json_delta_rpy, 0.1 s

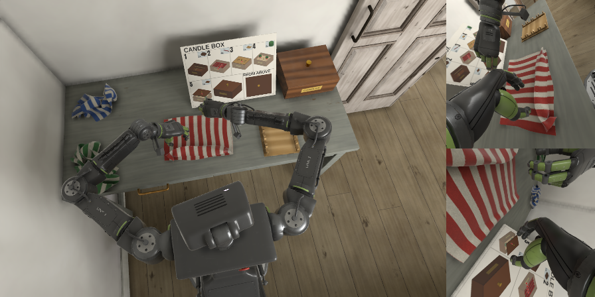R 609 -54 940, 78 -8 -62, 2 100 -10, 49, tips 15 15 125, 24 79 126, 6 79 126, -10 40 66, -22 39 60. L 471 116 926, -1 -1 -100, -35 94 -1, 49, tips 15 -15 125, 24 -79 126, 7 -79 126, -10 -40 66, -22 -39 59. Base. Camera -38 -5 2052, 36 -5 -93, -18 -98 -2

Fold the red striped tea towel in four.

{"right": {"position": {"x": -4.8, "y": 2.3, "z": -2.6}, "rotation": {"roll": 3.3, "pitch": 5.4, "yaw": -3.1}}}
